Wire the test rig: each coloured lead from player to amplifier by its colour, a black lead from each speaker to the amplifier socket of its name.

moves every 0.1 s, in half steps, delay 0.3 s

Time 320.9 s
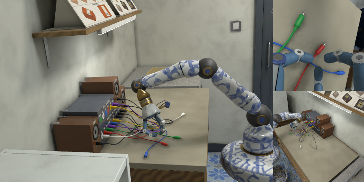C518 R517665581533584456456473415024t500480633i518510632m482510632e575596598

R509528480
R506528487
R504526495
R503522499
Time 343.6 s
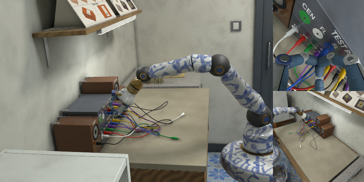C518 R463642601436576513493477597001t500490632i505503630m493506633e584590581

Rt500511492i489494492m515490487
R498498499t500516487i483491484m521486478
R494498500t500517486i482490483m522485477
R489500503t500519485i481489481m524484474
R486502504t500521482i479488477m526483470
R484504505t500523480i477487474m528482466
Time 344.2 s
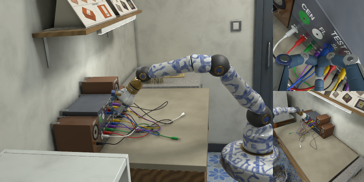C518 R463642601436576513493477597001t500491632i505503630m493506633e584590581

R482506504t500524478i476486472m529482463
R482504504
R479504506
Rt500523479i476486473m529481464
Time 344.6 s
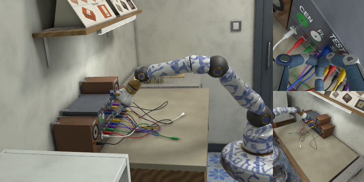C518 R462642602436576513493477597000t500491632i505503629m493506633e582591582

R486504504
R493502502
R499500502
R502500501
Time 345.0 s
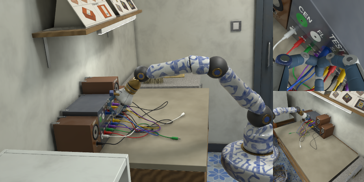C518 R461642602436576513493477597000t500491632i504503629m493506633e581592582

R502498501t500524478m529481463
R502498501
Ri475486472m529481462
Ri475486471
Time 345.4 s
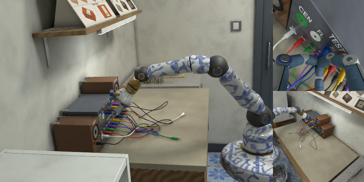C518 R462642602436576513493477597000t500491633i505503629m493506634e582591582

hold
Rt500524477
hold
hold
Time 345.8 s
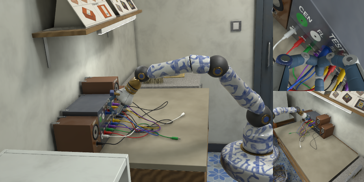C518 R462642602436576513493477597000t500491633i505503630m493506634e582591582

R502498501
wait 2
Ri475486471m529481462
Rt500517484i482490481m522485473
Rt500501495i498499495m505494490
Rt500490501i511506502m491502498
Rt500488501i512507503m488504499
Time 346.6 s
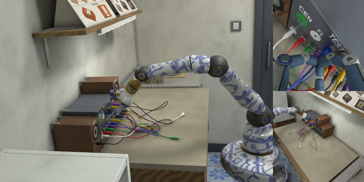C518 R462642602436576513493477597000t500491633i505503630m493507634e582591582

Rt500488502i511507504m487505501
Rt500495500m490505501
Rm493503500
R502500501t500501499
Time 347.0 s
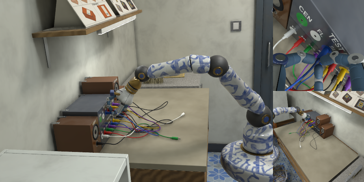C518 R462642602436576513493477597016t500482633i513507631m486508632e582590582

R504500499t500501500m497501501
R507500498m499501501e504498493
R513494498m500501501e511494491
R518488496m502500501
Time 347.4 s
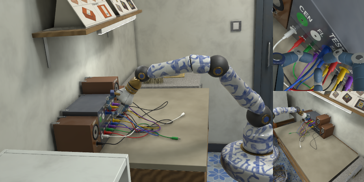C518 R462642602436576513493477597027t500479632i517510632m479511632e583590582

R525478496
R527472494m503499500
R527470494m503499500
R521472494
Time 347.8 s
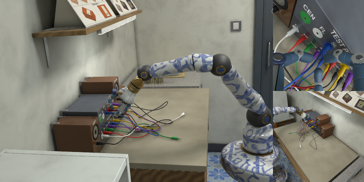C518 R465640601436576513493477597026t500480633i517510632m479512633e585589580

R511484497m502499500
hold
R500500500
hold
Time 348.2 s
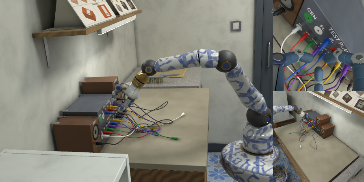C518 R470634600436576513493477597024t500480633i517510632m482511633e591585580

hold
B499507500
B498517500
B496527500
B496531500
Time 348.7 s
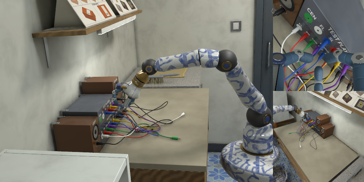C518 R471634600436576513493477597024t500480633i517510632m483510633e591585580

B496529500
B497521500
B499509500
hold
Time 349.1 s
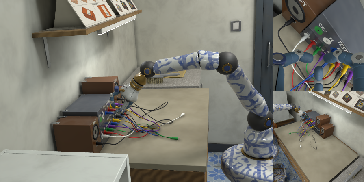C518 R468634588436576513493477597024t500480633i517510632m483510633e589585571

hold
hold
hold
hold
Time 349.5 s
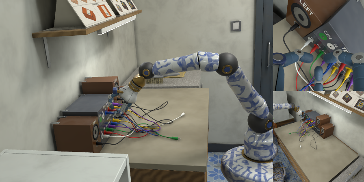C518 R467634585436576513493477597024t500480633i517510632m483510633e588585565

R513504511500502500500
R532508525500506500500
R557514544501516498500
R577522559501528496500
R589528570502540494500
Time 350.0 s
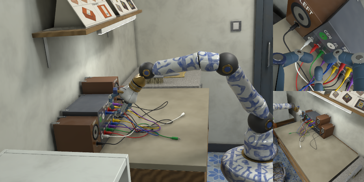C518 R468635585436576514494477597024t500480633i517510632m483510633e589584566

R595528574500548494500
R595530576501554492500
R594530578501556492500
R593528575499560491500
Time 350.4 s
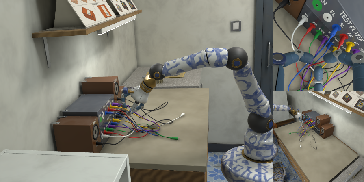C518 R483639598441577526512477597024t500480633i517510632m483510633e599579566

R594528578499562491500
R594528578499562491500
R594528580499562491500
R594528580498560493500
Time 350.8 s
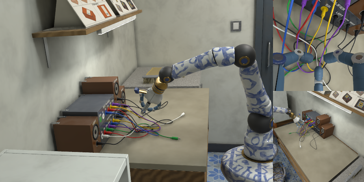C518 R504646614459579545548476585024t500480633i517510632m483510633e605577564

R594528580496556494500
R595530580496552494500
R589532574497546495500
R574538563497536495500
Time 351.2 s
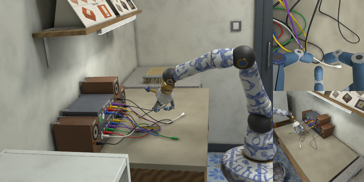C518 R525652631486582556578475557024t500480633i517510632m483510633e603579561

R559542549499526497500
R540536532501514498500
R522522516
R510510508500500500500
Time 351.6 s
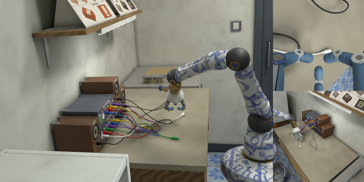C518 R544659647507584554592473529024t500480633i517510632m483510633e598580563

hold
hold
hold
hold
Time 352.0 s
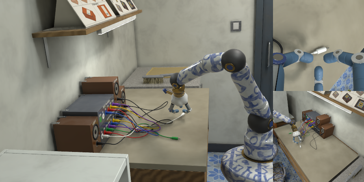C518 R550665651511584553593473523024t500480633i517510632m483510633e595581563

hold
R497500501
hold
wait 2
R501506509500506500500
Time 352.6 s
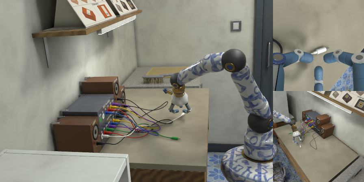C518 R550665652511584553593473524024t500480633i517510632m483510633e595581564

R503512516500514500500
R504522520500518500500
R506526521500518500500
R503528516500512500500
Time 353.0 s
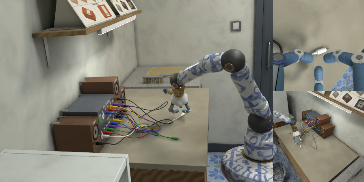C518 R550666652512584553594473522024t500480633i517510632m483510633e594582564

R501524509
R501520503
R500516500
hold
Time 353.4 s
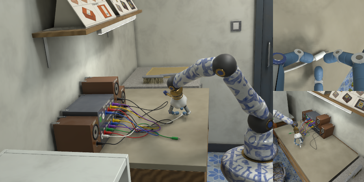C518 R551671656518584551596473511024t500480633i517510632m483510633e586586565

hold
hold
R502504501
R504506501
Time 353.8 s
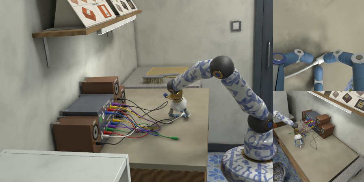C518 R551674656518584552596473511024t500480633i517510632m483510633e584588565

hold
Rm499500500
hold
hold
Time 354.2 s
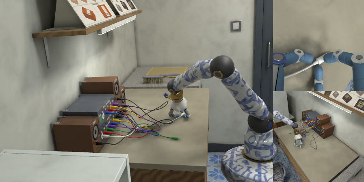C518 R551674656518584551596473511023t500480633i517510632m484510633e584587565

Rt500505500i496498500m503497500
hold
Ri496498500m504498500
Rt500504500i496498500m504497500
Rt500504500i496498500
Rt500504500i500500501m503497500
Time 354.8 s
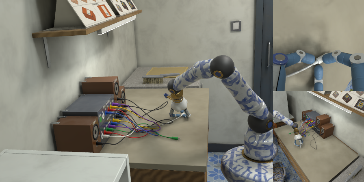C518 R551675656518584551596473511016t500484632i514508632m486508632e584587565

Rt500504500i501500500m499500500
Rt500500499i498499499m501499499
Rt500502498i495497497m504497497
Rt500502498i494496497m505496497
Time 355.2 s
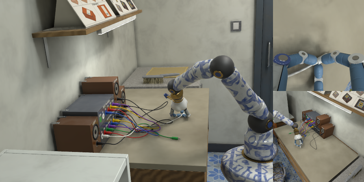C518 R551675657518584552596473511011t500488633i513507633m488507633e584587565

hold
Ri496498499
hold
hold
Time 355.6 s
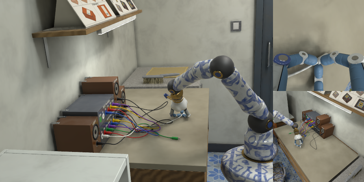C518 R551675657518584552596473511009t500488632i511506630m489507632e584588565

R500492500t500503498i498499500m506496496
R500482500t500504498i497499500
R499472502t500505497i497498499m506496496
R499466502i496498498m507496496
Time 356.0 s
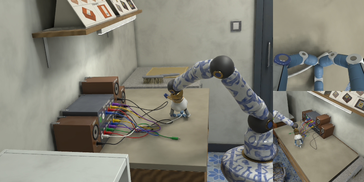C518 R551675656518584552596473511007t500488632i509505629m489506632e584588565

R500462500t500506497i496498498m507495495
R500462500i496498498m508495494
R500464500t500506496
R500466500t500506496m508494494
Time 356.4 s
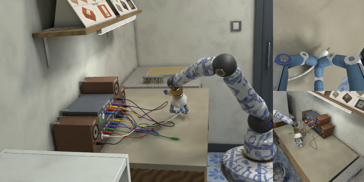C518 R551668657518584552596473511002t500490632i506503629m491506632e586586565

R500478500
hold
hold
hold
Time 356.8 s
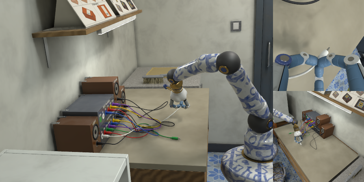C518 R551661657518584552596473511001t500490632i505503629m492506632e590584565

R492488491
R480472478500496500500
R464448463500484500500
R451430450502472501500
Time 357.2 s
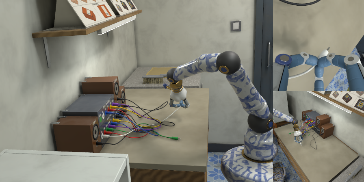C518 R551660656518584552596473511001t500490632i505503629m492506632e590584565

R442418439504464501500t500507496i495497497m509493493
R438418433503458503500t500508495i494496496m510493492
R432434427503452503500t500509494i493496495m512492491
R428456419503448503500i492495494m512491490
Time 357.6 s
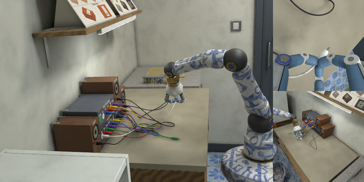C518 R542648648510583554593473524001t500490632i505503629m492506632e596581563

R422478413503446503500t500510494
R420492410501444504500m512491490
R417500409500442506500
R418500411500444506500
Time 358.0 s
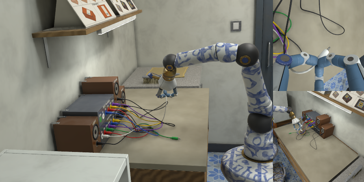C518 R527636631488582556579474555001t500491632i505503629m492506633e608577564

R417500409500442506500
R416500411500442506500
R413502418500446506500
R407502425498448506500t500510493m513491489
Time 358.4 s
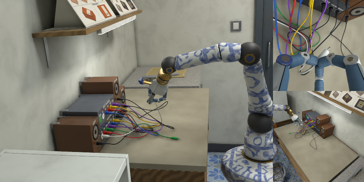C518 R508635612463581547551475582001t500491633i505503630m492507633e610576564

R398502439498452506500
R393504456498458506500
R401516480496466505500
R420526501496476505500
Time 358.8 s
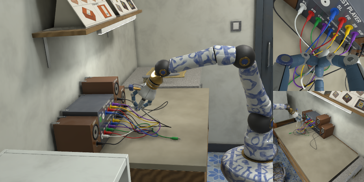C518 R489635594446579528516476596001t500491633i505503630m492506633e604578563

R446526509497486503500
R470522507
R487512506t500509494i493495495m511491491
Rt500507495i495496497m510492493
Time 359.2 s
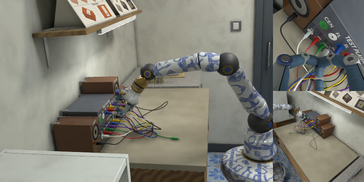C518 R469639589439578515495478597001t500491633i505503630m492506633e589585564

R499500502
Ri494496496m510492492
hold
R497500501
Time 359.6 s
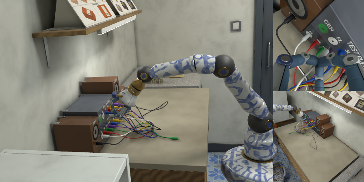C518 R467641590439578513494478597001t500491633i505503630m492506634e585587565

R491498501499498497500
R487500502499496496500
R486502504499496496500
R488502504
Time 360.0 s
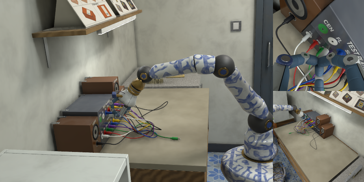C518 R466641590439578513494478597001t500491633i505503630m492506634e584587566

R492504506
R494506506
R494504504
R494504504
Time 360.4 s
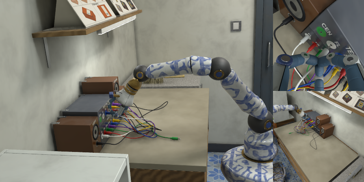C518 R464641591441580512491479597001t500491633i505503630m492506634e581589567

R495502503
R493500502t500509494i493496495m510492491
R491498501
Rt500510493i492496494m512491489
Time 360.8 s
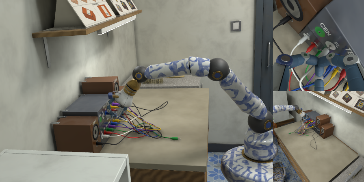C518 R462642592441580512491479597000t500491633i505503630m492506634e579590567

R493500502i491495493m513491488
Rt500511492
hold
hold
